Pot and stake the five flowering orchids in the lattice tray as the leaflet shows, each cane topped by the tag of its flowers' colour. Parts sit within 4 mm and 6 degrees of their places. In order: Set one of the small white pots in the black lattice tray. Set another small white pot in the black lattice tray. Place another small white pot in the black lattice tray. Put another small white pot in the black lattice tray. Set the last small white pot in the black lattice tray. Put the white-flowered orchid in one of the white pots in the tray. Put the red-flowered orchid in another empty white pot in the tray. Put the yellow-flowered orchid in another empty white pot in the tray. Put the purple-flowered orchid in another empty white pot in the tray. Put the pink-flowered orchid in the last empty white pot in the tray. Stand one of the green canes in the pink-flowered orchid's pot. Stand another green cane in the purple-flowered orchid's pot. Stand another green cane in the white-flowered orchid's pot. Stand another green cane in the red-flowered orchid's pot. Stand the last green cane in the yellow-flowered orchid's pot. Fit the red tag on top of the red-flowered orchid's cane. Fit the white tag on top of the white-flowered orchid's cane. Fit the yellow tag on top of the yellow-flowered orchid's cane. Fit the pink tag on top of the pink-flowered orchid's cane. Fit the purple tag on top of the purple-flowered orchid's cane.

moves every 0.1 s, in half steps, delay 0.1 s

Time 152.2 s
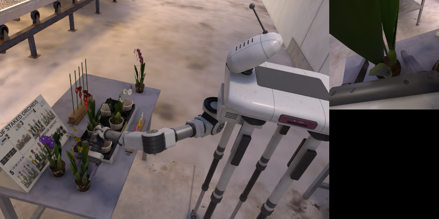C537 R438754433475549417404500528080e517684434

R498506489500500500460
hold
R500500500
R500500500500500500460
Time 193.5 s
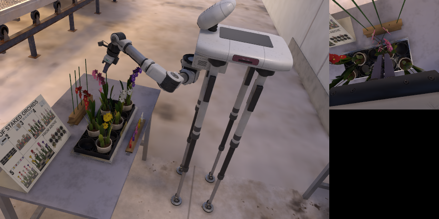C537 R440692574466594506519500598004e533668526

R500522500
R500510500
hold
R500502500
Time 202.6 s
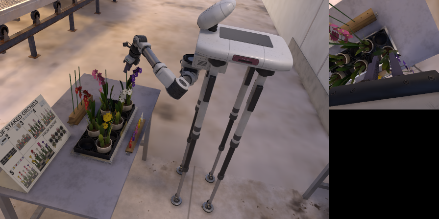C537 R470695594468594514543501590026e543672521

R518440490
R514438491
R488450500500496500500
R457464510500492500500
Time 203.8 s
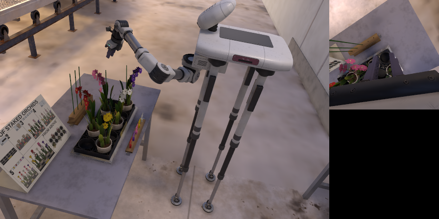C537 R437682611467592520552500586026e516662540

R470506526
R490502510502504502500
hold
R500500500
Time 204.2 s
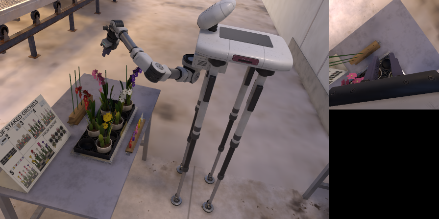C537 R434683614467592523556500583026e513663542

hold
B500504500
B500510500
B500517500
B500524500
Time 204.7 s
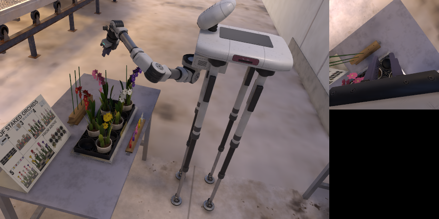C537 R433683612466591523556500583026e512663539

B500530500
B499535500
B499538499
B500540499
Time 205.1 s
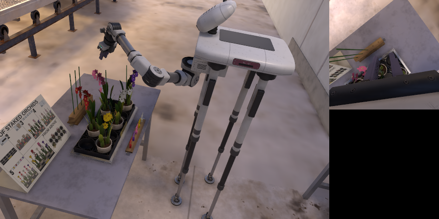C537 R431683601466591523556500583026e510663529

B500541500
B500541500
B500539500
B500536500
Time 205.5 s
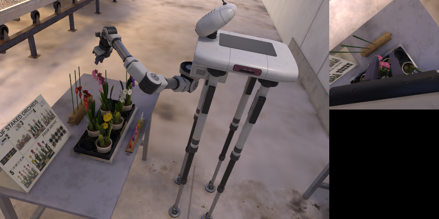C537 R428683582467591523556500583026e506663508

B499532500
B499527499
B500520499
B500513500
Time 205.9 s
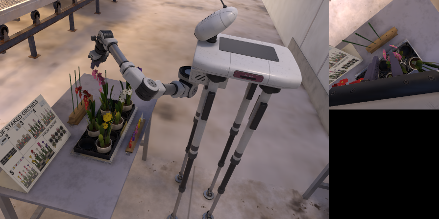C537 R426683570467591523556500583026e504663497

B500506500
hold
hold
hold
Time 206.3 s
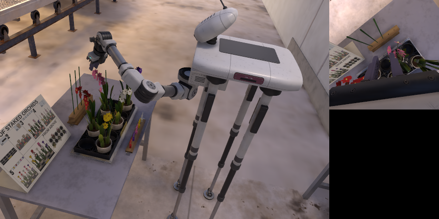C537 R425683567467591523556500583026e504663495

hold
hold
hold
hold
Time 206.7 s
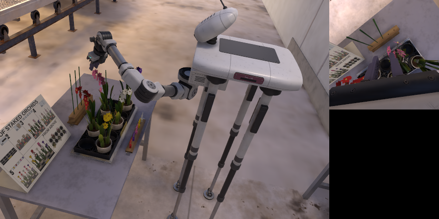C537 R425683568467591523556500583026e504663495

R475504511496506497500
R448508524495512495500
R427508538495514493500
R420504543495512495500
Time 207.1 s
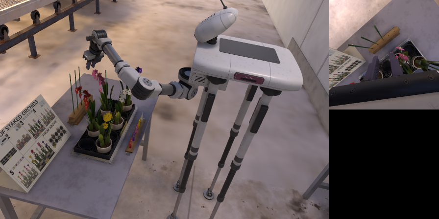C537 R416684572472593523562500579026e496663504

R426498540495508497500
R440496533496506499500
R465498519500502500500
hold
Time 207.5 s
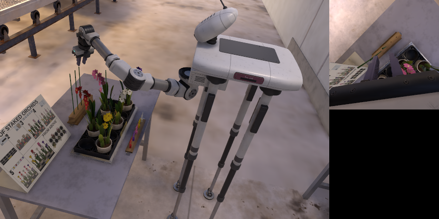C537 R404684579475594522566500575026e487662518

hold
R500498498
R498504500
R493524505
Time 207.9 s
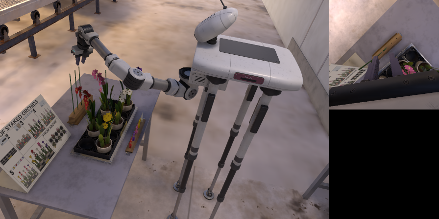C537 R403684579474594522565500576026e487662518

R487548512
R483564515
R482564517
R485554513
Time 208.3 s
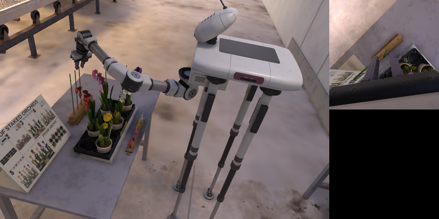C537 R400696581474594522565500576026e485668518

R490538510500500500474
R495522505
R498510502
hold
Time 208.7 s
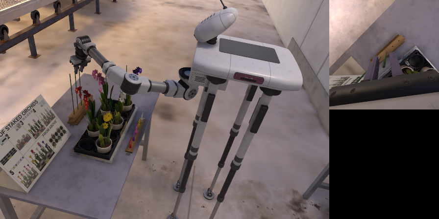C537 R399701583475594522565500576018e484671519

hold
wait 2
R500500500500500500500
hold
hold
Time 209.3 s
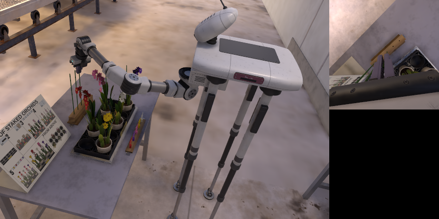C537 R399701583474594521565501576004e484671519

R500474500
R500448500
R500432502
R502434500
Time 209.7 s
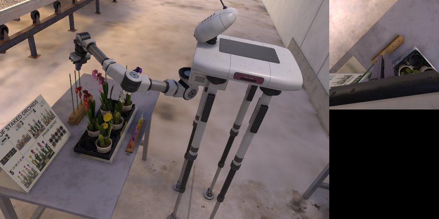C537 R399692583474594521565501576004e484666521

R511438488502494500500
R524446472502488500500
R541462451500480500500
R554474436500474500500
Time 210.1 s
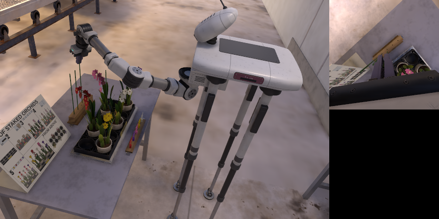C537 R402682579473594521561500579004e486661520

R566484428500474498500
R576486430500478498500
R585480442500486498500
R591474455
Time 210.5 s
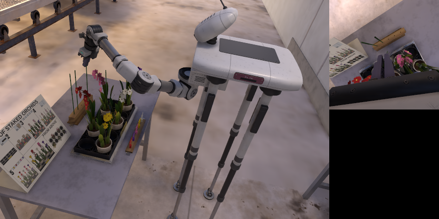C537 R419677563469594515545500589004e501657501

R596470471500504498500e556496448
R598468479498512498500
R598466481500514498500
R598468479500512498500
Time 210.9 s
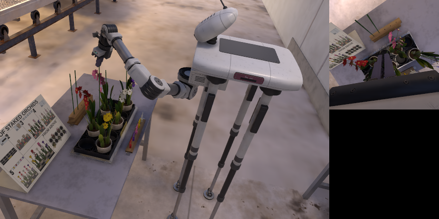C537 R437671559470594516549501587004e511656493

R593474466500504498500
R585482452500496498500
R566492446500488498500
R545500448500484500500
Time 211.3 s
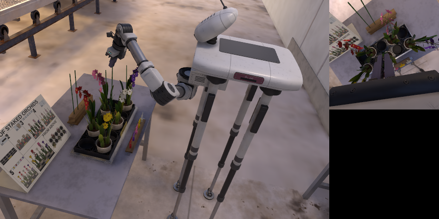C537 R457666549469594516548501588004e527657482

R523502468500488498500
hold
hold
hold
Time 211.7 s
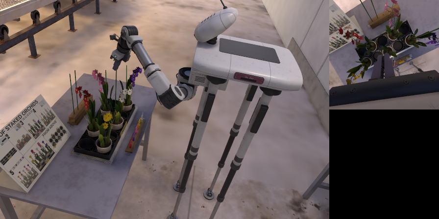C537 R460667545469594515543500590004e532657480

R502528498498500500500
R504558499
R504576501498500498500
R504576501
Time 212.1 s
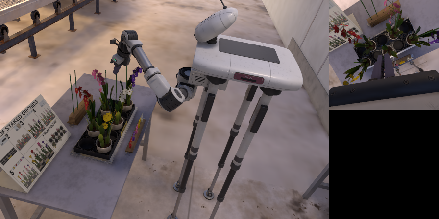C537 R460674545470594514543501590004e532660479

R502574500
R500570498
R498558500
R500546500
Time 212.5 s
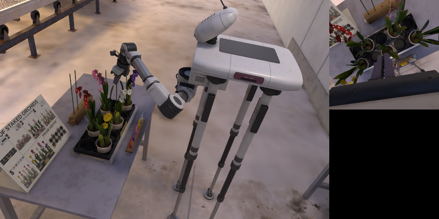C537 R460691545470595513543501590004e534669475

R500532500
R500522500
hold
R500504500
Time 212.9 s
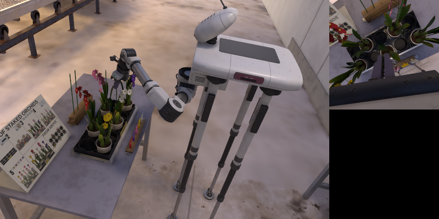C537 R460696545470595513543501590004e534672474

hold
hold
R500502500500500500522
hold
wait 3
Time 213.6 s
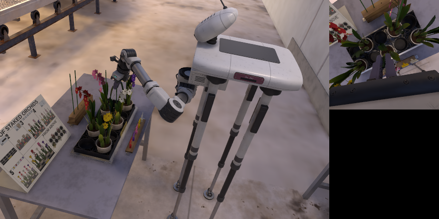C537 R460696545470595513543501590023e534672474

hold
R502486498
R509464494
R516444491
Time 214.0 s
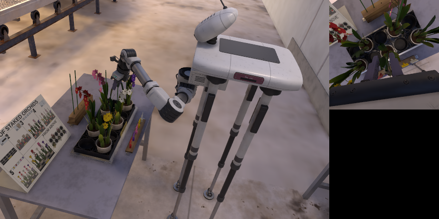C537 R460694545470595513543501590026e535670474

R520438490
R503444496500502500500
R474458509500506500500
R442476523500508500500
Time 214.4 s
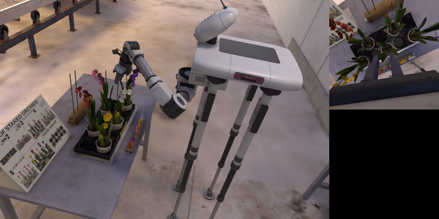C537 R463684543470594514544501590026e536666475

R418494532500510500500
R405502536500510500500
R403504537500512502500
R403506537500512502500
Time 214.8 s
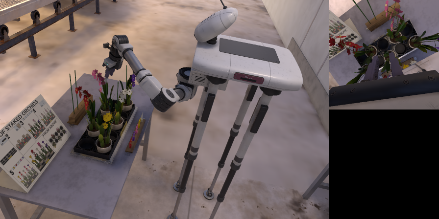C537 R445681550472595516551500586026e518663484

R403506537502512502500
R403506537502510502500
R401506537500510502500
R403506537500512502500
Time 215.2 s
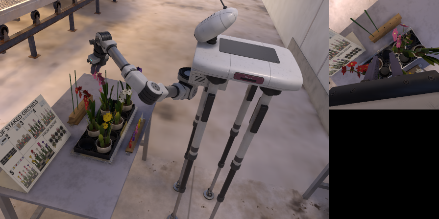C537 R425682558473594519558500582026e503662496

R403508537500512502500
R412508533502510502500
R425506527501508504500
R449504518
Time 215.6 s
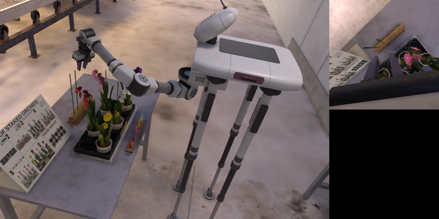C537 R406683565475594522564499577026e491663511

R478502510500502502500
hold
hold
R493524505
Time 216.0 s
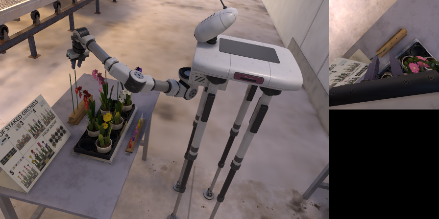C537 R401684567475594522566500576026e489663513

R485550511
R481566514
R483564515
R487552514
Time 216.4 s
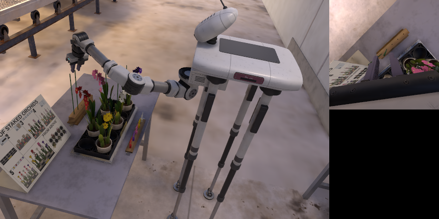C537 R398694569474594522565500576026e487669513

R490540510500500500474
R493522505
R498510502
hold
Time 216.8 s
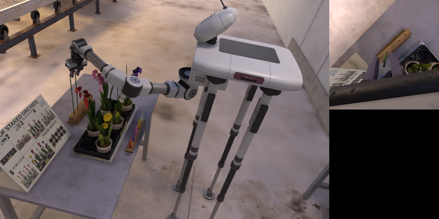C537 R396701571474594522566500576026e486672514

hold
hold
hold
R500500500
hold
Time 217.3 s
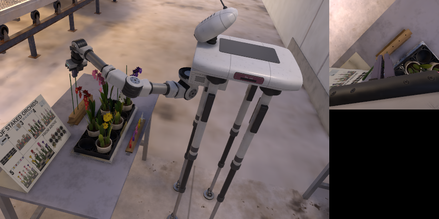C537 R396701571474594522565501576004e486672514

hold
R500474500
R500448500
R500432502
R502432500
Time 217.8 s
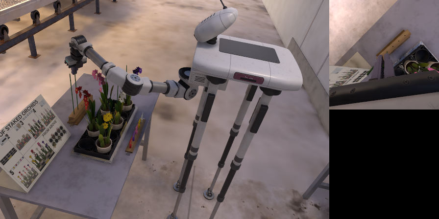C537 R396692571474594522565500576004e486667517

R512438490500498500500
R527446479502494500500
R547454463500490500500e531486457
R561464449500488498500e543486441
